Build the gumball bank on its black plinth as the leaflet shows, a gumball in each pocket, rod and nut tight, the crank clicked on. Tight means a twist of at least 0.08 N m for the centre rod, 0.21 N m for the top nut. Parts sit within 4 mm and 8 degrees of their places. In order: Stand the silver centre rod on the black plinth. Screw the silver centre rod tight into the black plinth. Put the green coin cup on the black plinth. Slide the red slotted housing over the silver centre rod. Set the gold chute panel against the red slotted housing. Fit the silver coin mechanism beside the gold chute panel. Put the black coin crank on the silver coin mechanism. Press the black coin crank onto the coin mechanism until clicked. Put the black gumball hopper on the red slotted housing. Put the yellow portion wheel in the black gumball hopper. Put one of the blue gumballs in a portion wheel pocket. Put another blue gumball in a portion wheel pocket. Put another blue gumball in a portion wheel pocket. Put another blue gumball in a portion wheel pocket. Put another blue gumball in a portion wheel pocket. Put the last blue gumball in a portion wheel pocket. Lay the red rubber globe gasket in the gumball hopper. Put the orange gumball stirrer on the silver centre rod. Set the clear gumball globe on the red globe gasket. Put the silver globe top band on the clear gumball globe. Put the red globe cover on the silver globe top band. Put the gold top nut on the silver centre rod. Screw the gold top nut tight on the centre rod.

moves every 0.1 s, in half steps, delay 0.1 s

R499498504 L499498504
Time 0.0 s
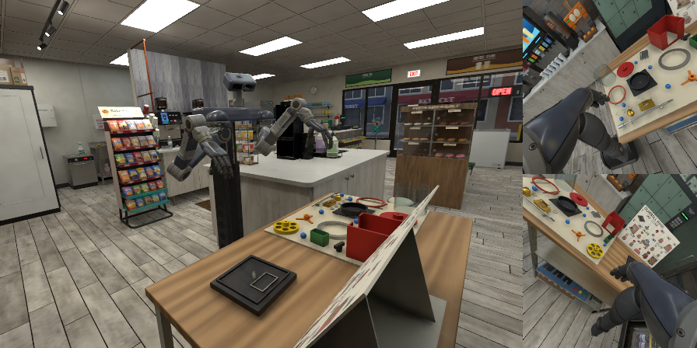C514 R457554489500600500577500437096t515488623i521606624m504606625r487607622l472604602e397558541 L569537549500600500423500563096t515512623i521394624m504394625r487393622l472396602e503539596

hold
L505492503496500499500
L512482503494500498500e516498498
L518472505489500498500e527500499
R501498503 L526464505486500496500e534500499
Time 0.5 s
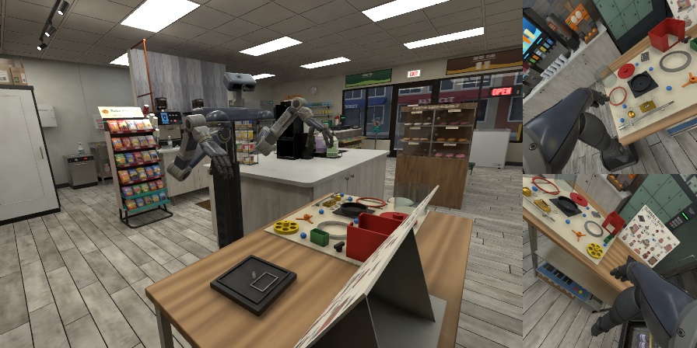C514 R457554489500600500577500437096t515488623i521606624m504606625r487607622l472604602e397558541 L570535549501600497423503563096t515512623i521394624m504394625r487393622l472396602e506539595

L533454508483500493500e543500500
L536442511480500494500e554500502
L536434514477502492500e562498505
L538428518477504487500e567498508
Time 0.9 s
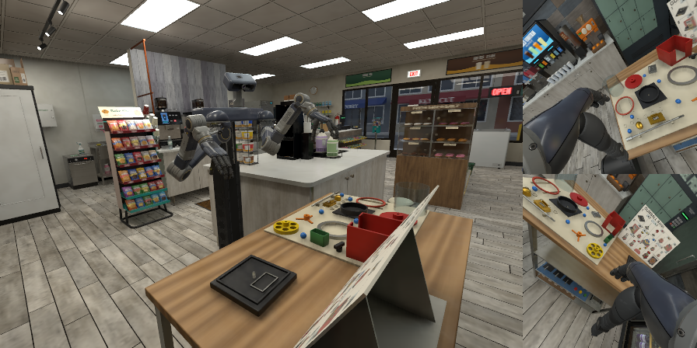C514 R457554489500600500577500437096t515488623i521606624m504606625r487607622l472604602e397558541 L578523550506598483423515562096t515512623i521394624m504394625r487393622l472396602e517539596

L536422521478506486500e579498514
L531420525478508483500e585498520
L526422529480512480500e585498527
L517428533485514478500e591494536
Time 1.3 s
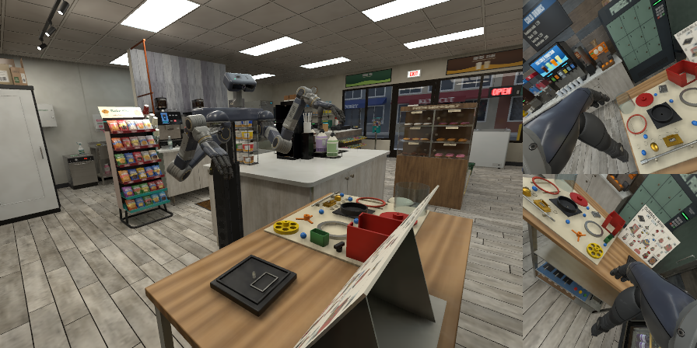C514 R457554489500600500577500437096t515488623i521606624m504606625r487607622l472604602e397558541 L586506553517593467430535562096t515512623i521394624m504394625r487393622l472396602e536538600

L508436534490516479500e593492545
L502448537494518477500e592498556
L497462537498518477500e590494564
L493480536503518481500e586494573
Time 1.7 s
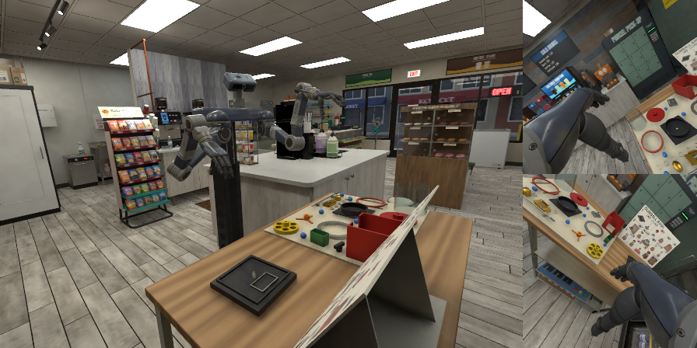C514 R457554489500600500577500437096t515488623i521606624m504606625r487607622l472604602e397558541 L588493560529587459446550568096t515512623i521394624m504394625r487393622l472396602e556537612

L492496538508518484500e582494583
L494510539510516488500e575494590
L495520540509512494500e566494596
L495530540508510498500e557494602
